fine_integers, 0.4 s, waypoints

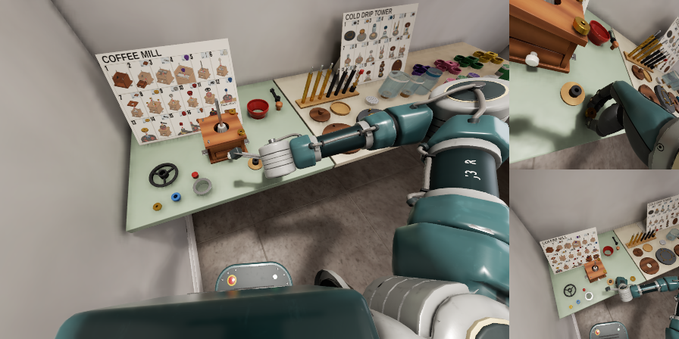R 444 -83 16, -1 1 -100, 97 -26 -1, 17, tips 14 29 124, 24 61 126, 6 61 125, -9 40 60, -21 40 54. Base. Camera 123 -8 513, 54 -4 -84, -7 -100 0
44415,-8283,1561,-24834,-19118,26,1682,1448,2942,12410,2416,6128,12623,610,6119,12493,-949,3982,5974,-2104,3963,5408,0,0,0

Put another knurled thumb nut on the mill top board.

45774,-7350,7537,-23987,-20182,68,183,1573,4084,12092,2221,5215,12329,600,5715,12347,-994,4077,5687,-2122,4085,5132,9,0,2
